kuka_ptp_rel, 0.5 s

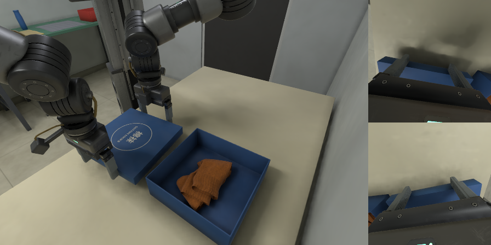R joints 74 33 -122 107 -54 -24 41, 398 -250 45, 1 -1 -100, -87 -49 0, 100. L joints 66 -13 -118 97 -71 -26 140, 279 -39 45, 0 1 -100, 87 49 0, 100. Torso joints 883. Base. Camera 801 -197 443, -70 35 -63, 48 88 -4

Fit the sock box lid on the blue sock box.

R: PTP_REL {A1 7.77, A2 -1.37, A3 3.82, A4 1.97, A5 -6.32, A6 7.83, A7 5.19}
L: PTP_REL {A1 11.63, A2 2.77, A3 2.47, A4 8.42, A5 -0.39, A6 8.09, A7 3.77}
